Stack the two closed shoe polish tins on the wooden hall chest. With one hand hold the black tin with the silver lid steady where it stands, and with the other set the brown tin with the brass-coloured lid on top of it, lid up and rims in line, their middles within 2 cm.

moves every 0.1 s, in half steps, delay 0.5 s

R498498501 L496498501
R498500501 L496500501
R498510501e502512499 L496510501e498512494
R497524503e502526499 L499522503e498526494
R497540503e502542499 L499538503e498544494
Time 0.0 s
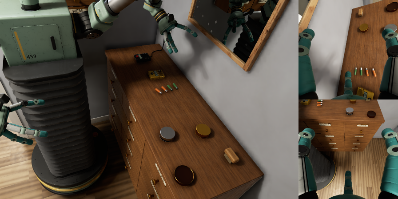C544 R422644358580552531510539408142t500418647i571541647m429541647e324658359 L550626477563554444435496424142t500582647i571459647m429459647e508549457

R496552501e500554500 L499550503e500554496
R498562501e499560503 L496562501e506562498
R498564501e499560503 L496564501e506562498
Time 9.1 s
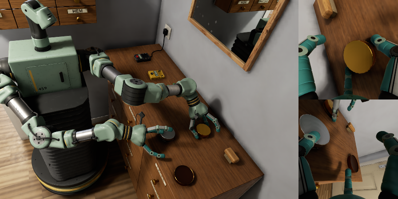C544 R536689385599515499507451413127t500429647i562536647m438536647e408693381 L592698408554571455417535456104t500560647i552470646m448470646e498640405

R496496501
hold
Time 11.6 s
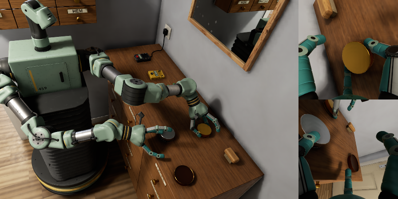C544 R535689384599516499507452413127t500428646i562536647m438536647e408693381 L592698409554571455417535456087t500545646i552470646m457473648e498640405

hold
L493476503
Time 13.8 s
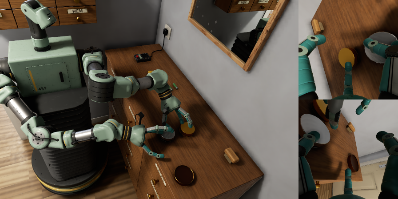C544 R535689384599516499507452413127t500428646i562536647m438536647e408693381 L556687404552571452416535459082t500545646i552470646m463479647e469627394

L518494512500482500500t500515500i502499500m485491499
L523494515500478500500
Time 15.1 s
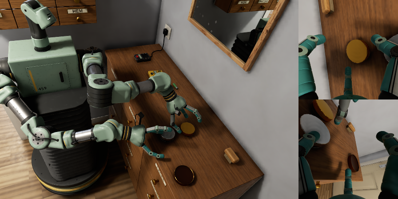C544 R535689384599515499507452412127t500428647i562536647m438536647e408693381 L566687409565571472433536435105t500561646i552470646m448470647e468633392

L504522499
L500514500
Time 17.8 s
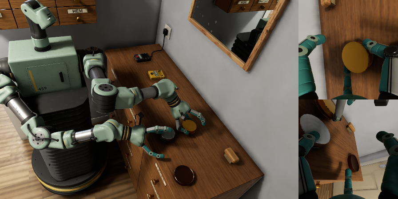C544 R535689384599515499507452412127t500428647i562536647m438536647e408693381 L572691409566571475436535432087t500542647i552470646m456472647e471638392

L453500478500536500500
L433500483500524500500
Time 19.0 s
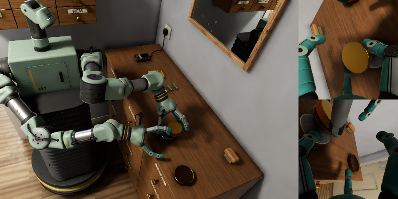C544 R535689384599515499507452412127t500428647i562536647m438536647e408693381 L550687400553571453416536460087t500542647i552470646m456472647e462628392

hold
Rt500497499 L496500501
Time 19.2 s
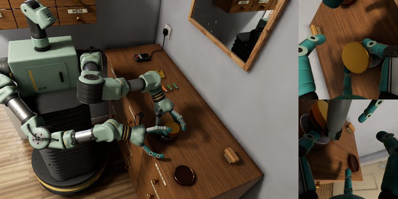C544 R535689384599515499507452412127t500428647i562536647m438536647e408694381 L548687400553571453416536460087t500542647i552470646m456472647e459628391

L496504501
L496508501
L496508501
Rt500498499 L496508501
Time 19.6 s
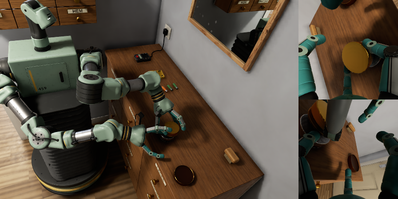C544 R535689384599515499507452412127t500428647i562536647m438536647e408693381 L547687400552571453416535460087t500542647i552470646m456472647e459628391

L496508501
L496506501
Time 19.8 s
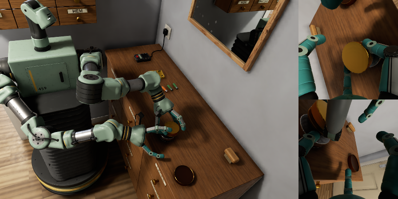C544 R535689384599515499507452412127t500428647i562536647m438536647e408693381 L547688400552571453416535460087t500542647i552470646m456472647e459628391

R496496501500500500500 L498496501
Rt500498500
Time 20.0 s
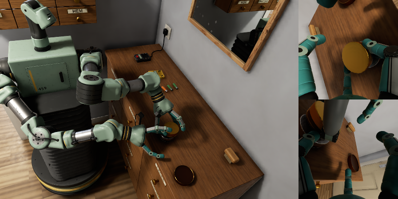C544 R535689384599515499507452412127t500428646i562536647m438536647e408694381 L547689400552571453416535460087t500542647i552470646m457472647e459628391

L498492501
hold
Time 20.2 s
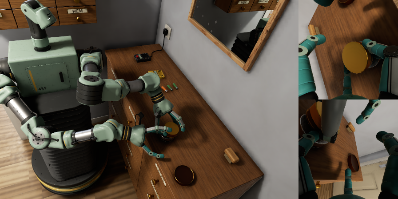C544 R535689384599515499507452412127t500428646i562536647m438536647e408694381 L547689400552571453416536460087t500542647i552470646m457471647e459629391

hold
Rt500499500
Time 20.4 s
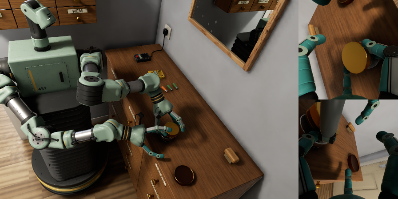C544 R535689384599515499507452412127t500428646i562536647m438536647e408694381 L547690400552571453416536460086t500541647i552470646m457470647e459629391

Lt500503500m506507500
Lt500501500m502503500
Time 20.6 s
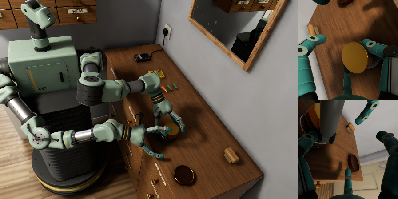C544 R535689384599515499507453412128t500427646i562536647m438536647e408693381 L547690399552571453416535460087t500542647i552470646m457471647e459629391

Lm499500500
L497496503t500499500i502499500m497498500
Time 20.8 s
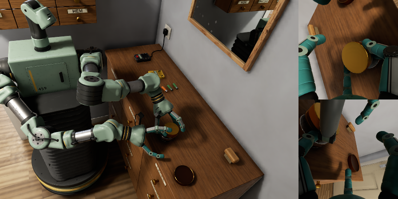C544 R535689384599515499507453412128t500427646i562536647m438536647e408693381 L547690400552571453416535460087t500542647i552470646m457471647e459629391

Rt500500501 Lt500501500i503498500m496498500
L497494503t500503500i505497500m496498500
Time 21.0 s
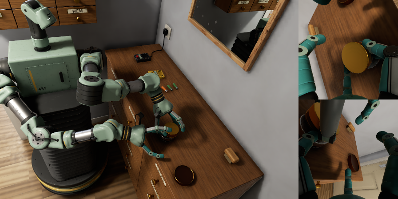C544 R535689384599515499507453412128t500427646i562536647m438536647e408693381 L547690400552571453416535460087t500542647i552470646m457471647e459629391

L497492503t500516500i509495500m490496500
L498486507i505497500m493498499
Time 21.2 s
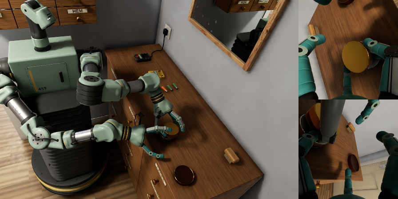C544 R535689384599515500507453412128t500427646i562536647m438536647e408693381 L547689400552571453416536460088t500545647i552470646m457471647e459629391

L496476512t500512499i501499500m496501499
L497464520i496502500
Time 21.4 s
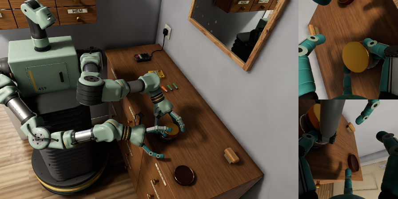C544 R535689384599515500507452412128t500427646i562536647m438536647e408693381 L547689400552571453416536460090t500544647i553470646m456470647e459629391

Rt500500499 L497454527i495503500
L496442534i494503500
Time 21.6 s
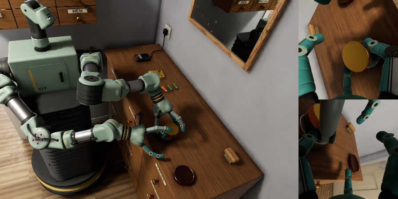C544 R535689384599515500507453412128t500427647i562536647m438536647e408693381 L547689400552571453416535460095t500546647i556468646m453469647e459629391

L496432540i496503500
L494422545
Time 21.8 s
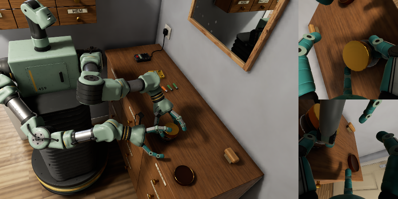C544 R535689384599515500507453412128t500428647i562536647m438536647e408693381 L547688400552571453416536460110t500558647i560465647m448467647e459628391

L496414551
L495414549i499500500
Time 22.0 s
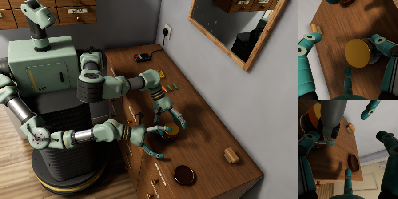C544 R535689384599515500507453412128t500428647i562536647m438536647e408693381 L547686402552571453416536460109t500560646i558467647m448469647e459627392

L496420546
L495442532
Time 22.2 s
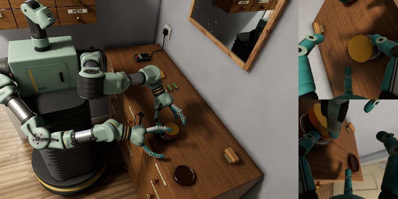C544 R535689384599515500507453412127t500428647i562536647m438536647e408693381 L547681405552571453416535460107t500561646i554468646m448469647e460623393

L496466519
hold
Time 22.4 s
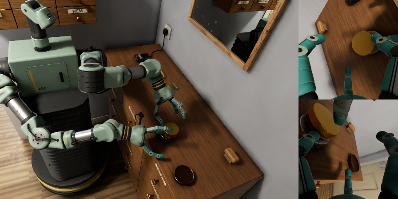C544 R535689384599515499507452412127t500428646i562536647m438536647e408693381 L547675408552571453416536460106t500561646i553470646m448469647e460619395

hold
hold
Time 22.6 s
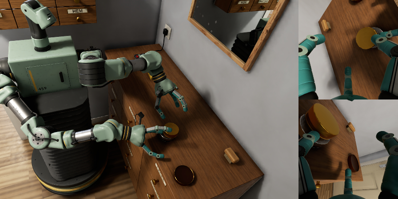C544 R535689384599515499507452412127t500428646i562536647m438536647e408693381 L547668412552571453416536460106t500561646i553470646m448469647e461613398

R494490502
R489484500
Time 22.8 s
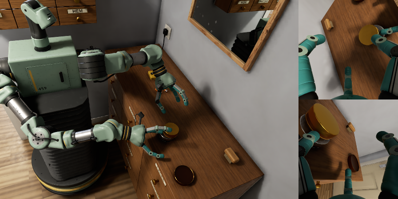C544 R535689384599515499507452412127t500428646i562536647m438536647e408693381 L546663415552571453416535460106t500561646i553469646m448469647e461609400

R482478498
R473478496
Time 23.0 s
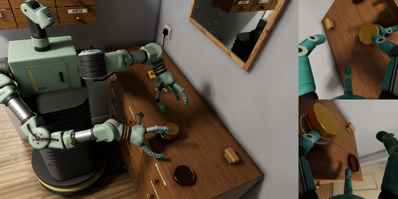C544 R535689384599515499507452412127t500428646i562536647m438536647e408693381 L546662415552571453416535460106t500561646i553469646m448469647e461608401

R461480494
R451482491
R443482490
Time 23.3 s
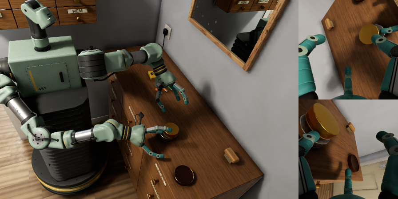C544 R535689384599515499507452412127t500428646i562536647m438536647e407693380 L546662415552571453416535460106t500561646i553469646m448469647e461608401

R437482488
R430480486
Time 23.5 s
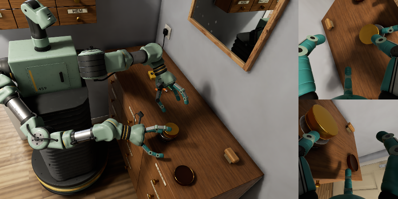C544 R534688384599516499507452412127t500428646i562536647m438536647e407693380 L546662415552571453416535460106t500561646i553469646m448469647e461608401

R425480484
R423478483
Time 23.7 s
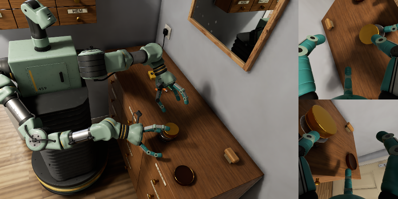C544 R532686383599515499507452412127t500428646i562536647m438536647e405694378 L546662415552571453416535460106t500561646i553469646m448469647e461608401

R428480485
R447484490
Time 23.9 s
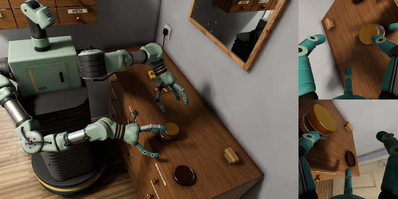C544 R527685383599515499507452412127t500428646i562536647m438536647e402695375 L546662415552571453416535460106t500561646i553469646m448469647e461608401

hold
hold
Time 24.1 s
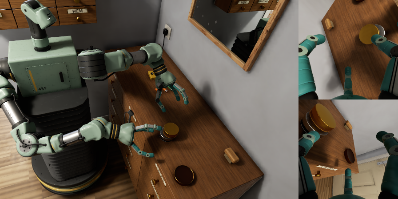C544 R522684381599515499507452412127t500428646i562536647m438536647e397696372 L546662415552571453416535460106t500561646i553469646m448469647e461608401

hold
hold
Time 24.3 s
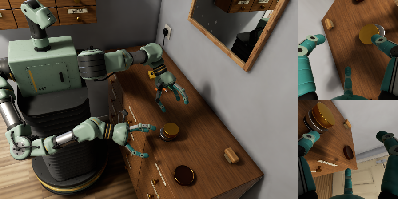C544 R516682380599515499507452412128t500428646i562536647m438536647e392696369 L546662415552571453416535460106t500561646i553469646m448469647e461608401

hold
hold
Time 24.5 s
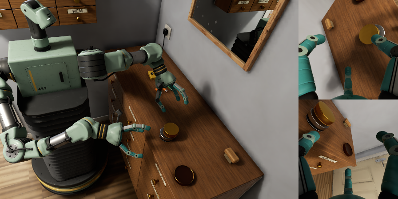C544 R511681378599515499507452412128t500428646i562536647m438536647e388697366 L546662415552571453416535460106t500561646i553469646m448469647e461608401

hold
hold
